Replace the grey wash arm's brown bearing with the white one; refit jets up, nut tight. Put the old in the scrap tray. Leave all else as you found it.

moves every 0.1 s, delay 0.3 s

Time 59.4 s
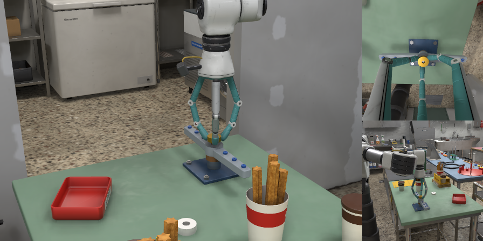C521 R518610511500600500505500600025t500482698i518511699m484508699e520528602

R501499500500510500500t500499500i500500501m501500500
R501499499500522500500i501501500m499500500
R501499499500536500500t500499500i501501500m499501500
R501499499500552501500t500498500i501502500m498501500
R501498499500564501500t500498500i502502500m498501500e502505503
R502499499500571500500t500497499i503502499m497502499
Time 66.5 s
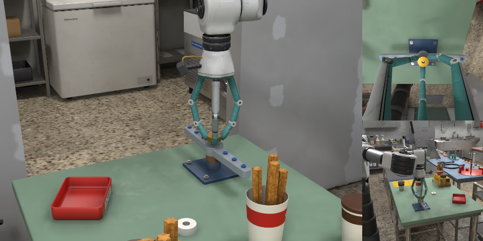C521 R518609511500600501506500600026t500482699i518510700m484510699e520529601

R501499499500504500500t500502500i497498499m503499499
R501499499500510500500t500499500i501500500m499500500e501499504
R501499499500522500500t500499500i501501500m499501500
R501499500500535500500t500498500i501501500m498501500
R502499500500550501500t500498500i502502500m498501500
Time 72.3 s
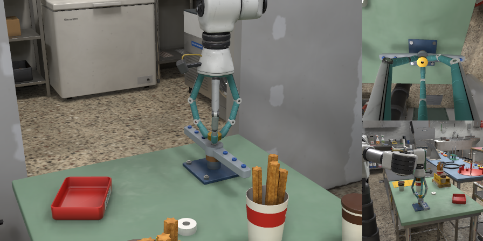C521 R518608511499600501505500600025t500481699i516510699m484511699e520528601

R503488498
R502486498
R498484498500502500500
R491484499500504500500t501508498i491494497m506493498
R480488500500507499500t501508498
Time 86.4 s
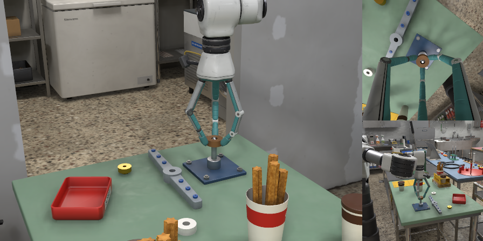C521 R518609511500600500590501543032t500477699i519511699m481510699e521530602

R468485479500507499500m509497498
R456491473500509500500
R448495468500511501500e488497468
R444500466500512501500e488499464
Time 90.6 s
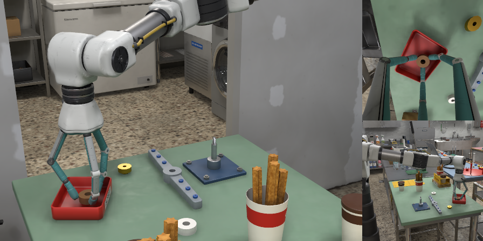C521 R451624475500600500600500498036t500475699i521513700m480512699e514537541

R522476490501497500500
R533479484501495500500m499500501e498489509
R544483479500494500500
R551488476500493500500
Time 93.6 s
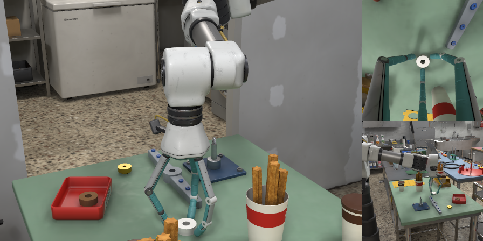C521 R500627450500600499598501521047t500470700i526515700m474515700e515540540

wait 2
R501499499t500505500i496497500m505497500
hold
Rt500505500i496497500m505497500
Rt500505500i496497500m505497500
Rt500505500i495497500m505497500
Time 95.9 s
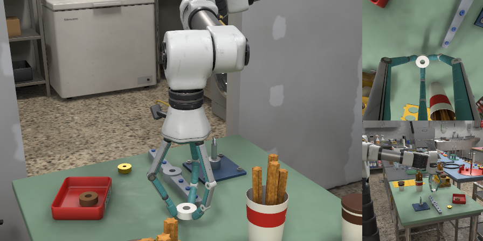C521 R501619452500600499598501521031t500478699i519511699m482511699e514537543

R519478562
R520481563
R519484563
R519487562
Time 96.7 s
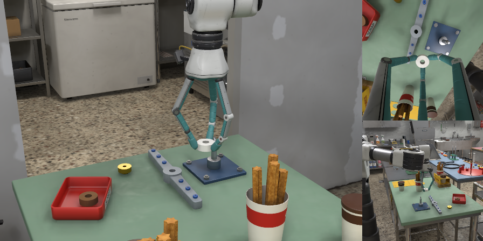C521 R513603492499600499598501521031t500478699i519511699m482511699e514528584

R506506516
R503507506
R502506501501500500500
hold
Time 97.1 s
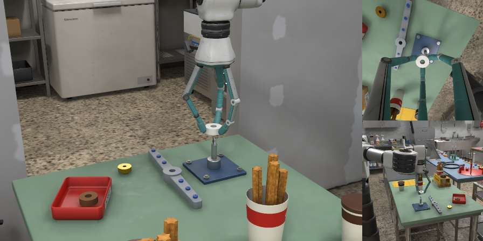C521 R517602509499600499598501521031t500478699i519511699m482511699e520527601

R502501500
hold
R501500499
hold
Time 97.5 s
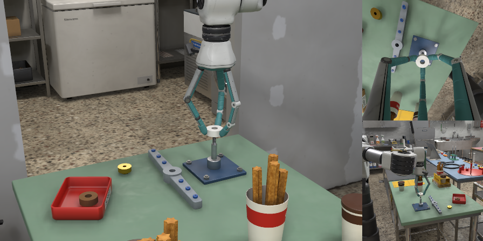C521 R518605511500600500598500521031t500478699i519511699m482511699e520528602

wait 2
R502500500
R502501500
R502504500
R501507499
R501511499
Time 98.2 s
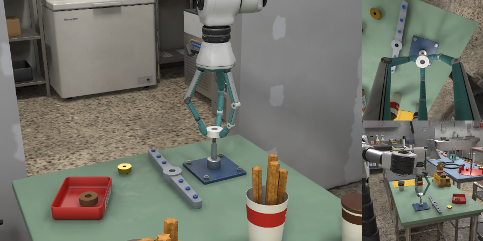C521 R518605511500600500598500521031t500478699i519511699m482511699e520528602

R501515499m512490496
R501517500
R501518500
R501519499
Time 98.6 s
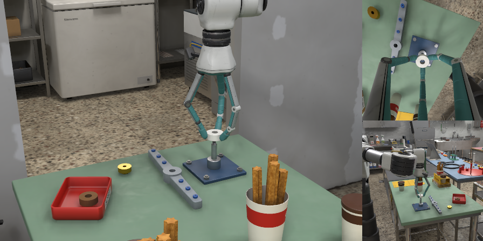C521 R518608511500600500598500521031t500478699i519511699m482511699e521530602

R501518499
R502517499
R502514499
R502509499
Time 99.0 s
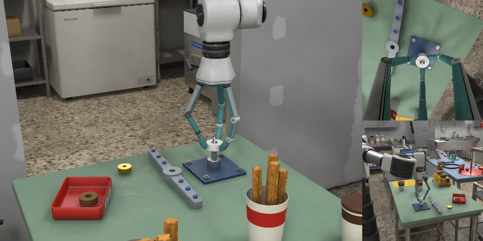C521 R518614511500600500598500521031t500478699i519511699m481510700e521533602

R501504499i488491496
hold
hold
Rt500508498i491493497m510493497
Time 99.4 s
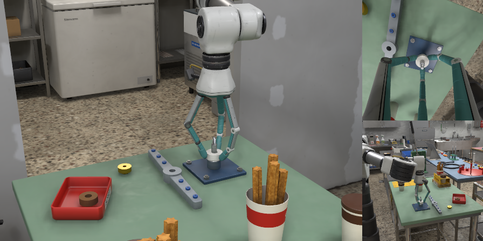C521 R518620511500600500598500521031t500478699i519511699m481510700e521536601

R501498499500499500500t500503499i497498499m503498499
R501492499t500499500i501500500m499500500
R501485499500500500500t500499500i501501500m499501500
R501475500t500498500i501501500m498501500
R502468500t500498500i502501500m498501500
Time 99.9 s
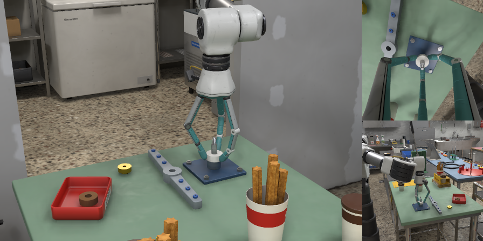C521 R518620511500600500598500521033t500477699i520511699m481511700e521536601

R502464500t500495500i504502500m494503500e499479504
R501464499t500490500i509505500m490505500
R497469497500499500500t500491500i508505500m491505500
R492475495500497500500
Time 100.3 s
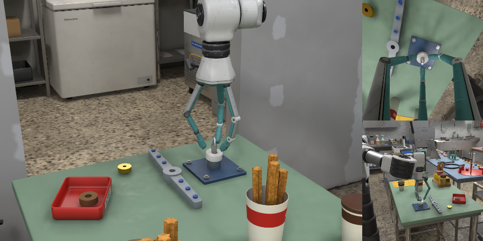C521 R518612511500600500598500521038t500474699i522512699m479512700e521533602

R483486490500495500500t500498500
R472495485500492500500i501501500
R462509481501490500500
R456520479501488500500
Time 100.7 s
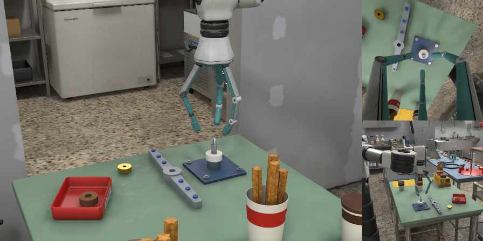C521 R516602510500600499597500523059t500464699i531518700m469518700e520527602

R459531480500488500500
R466534483500488501500
R479531490500492501500e498513489
R490525495e500509496
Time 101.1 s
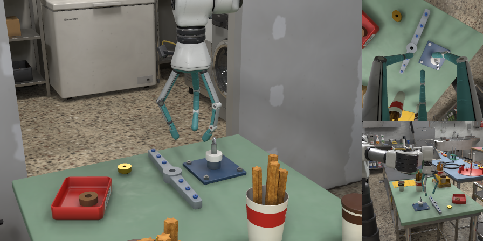C521 R503605504501600500594499535060t500464699i531518700m469518700e517527595

R498516498
R501509499
hold
hold
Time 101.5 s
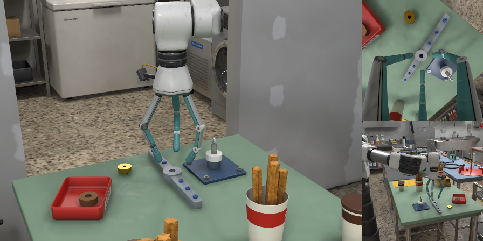C521 R495616501500600500590499543060t500464699i531518700m469518700e516532589

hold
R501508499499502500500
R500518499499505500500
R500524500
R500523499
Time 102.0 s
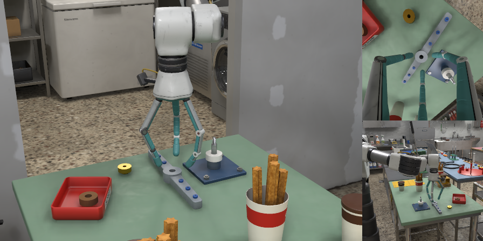C521 R495618501500600500590500543060t500464699i531518700m469518700e516533589

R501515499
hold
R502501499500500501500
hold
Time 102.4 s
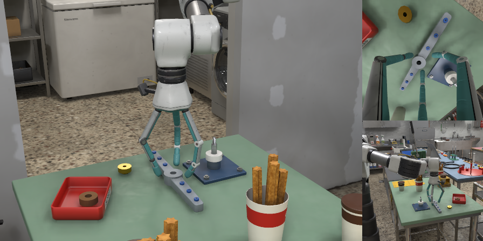C521 R495625501500600499592500539060t500464699i531518700m469518700e517537589

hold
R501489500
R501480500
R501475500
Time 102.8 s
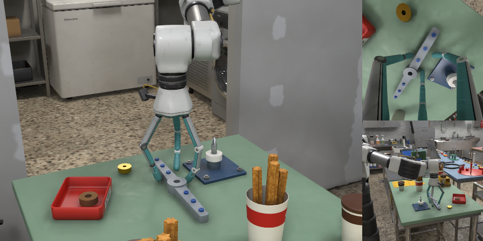C521 R495627500500600499592500539060t500464699i531518700m469518700e517538588

R501478500
R501484499
R501489499
hold
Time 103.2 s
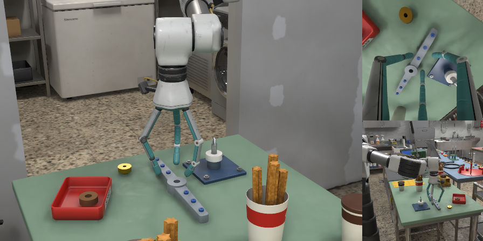C521 R495622501499600499592501539060t500464699i531518700m469518700e516536589

hold
hold
hold
R504497487
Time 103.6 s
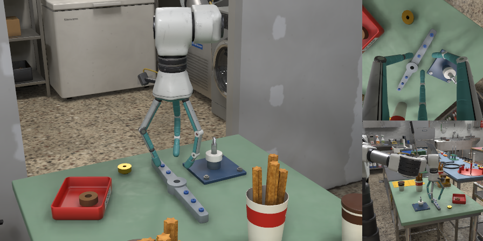C521 R495618501500600499592501539060t500464699i531518700m469518700e516534589

R506496475
R508497467501501500500
R508501467e493501471
R507510476
R505518485
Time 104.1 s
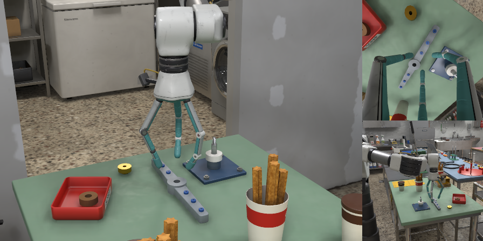C521 R496617496500600499592501539060t500464699i531518700m469518700e515534586

R503522494
R501521498
R501515499
R501509499
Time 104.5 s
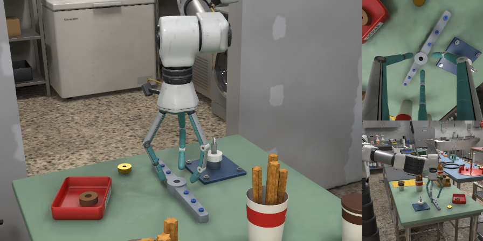C521 R497621488500600501593500538060t500464699i531518700m469518700e513535578

hold
hold
hold
Rt500503500i498499500m503499500
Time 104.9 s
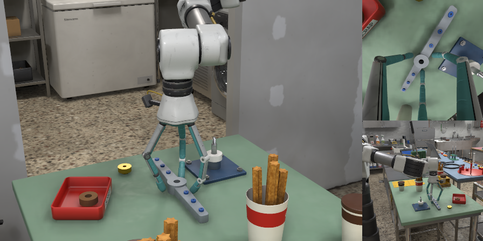C521 R497626488500600500593500538060t500464699i531518700m469518700e514539577

Rt500505500i496497500m505497500
Rt500505500i496497500
Rt500505500i496497500m505497500
Rt500505500i495498500m505497500
Rt500499500i495498500m505497500
Rt500502499i498499499m502498499
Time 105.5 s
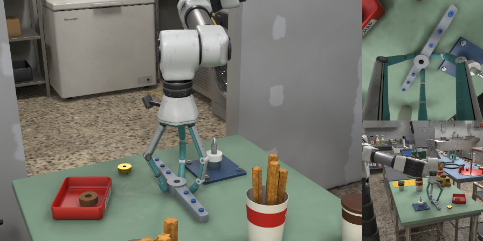C521 R497627488500600500593500538051t500468699i528516700m473515700e514539577

Rt500508498i494495498m508495497
Rt500514497i489492497m513492496
Rt500516496i486489495m515489495
R501498500m511489496
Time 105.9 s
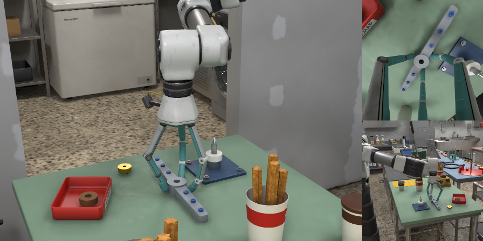C521 R497627488500600500593500538045t500469699i524514700m477514700e514539577

R501495500t500517496i489488496m509489496
R501492500t500515496m509488496
R501487499i491487496
R502482500
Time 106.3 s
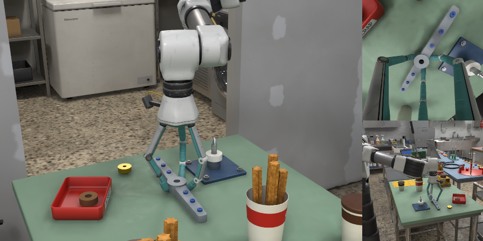C521 R497627488500600500593500538037t500471699i520514698m482513698e514539577

R504474502i491486496m508488496
R508467507
R516461516500498500500
R524460525i492487496m506489497
